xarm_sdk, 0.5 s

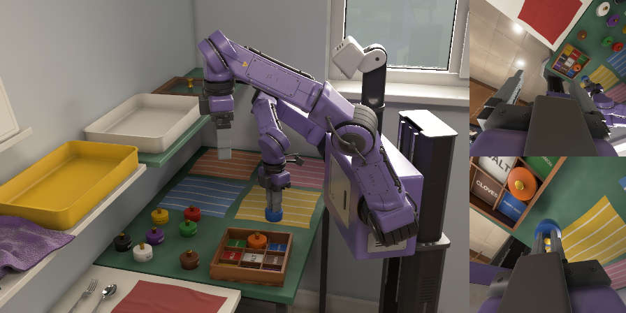R 299 -103 880, 0 0 -100, 52 -86 0, 15. L 474 214 1231, 0 0 -100, 0 -100 0, 94. Base. Camera 557 1340 1709, -9 -91 -41, -99 11 -3
right.set_servo_cartesian([299.4, -102.9, 880.1, -180.0, -0.1, 31.1])
right.set_gripper_position(132)
left.set_servo_cartesian([473.6, 214.1, 1231.2, 180.0, -0.1, 0.0])
left.set_gripper_position(850)
base.move(0.0, 0.0, 0.0)

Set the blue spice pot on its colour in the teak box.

right.set_servo_cartesian([303.2, -26.8, 895.6, -180.2, 0.1, 34.4])
right.set_gripper_position(0)
left.set_servo_cartesian([473.8, 214.7, 1231.0, 180.0, -0.1, 0.0])
base.move(0.2, 0.0, 0.0)
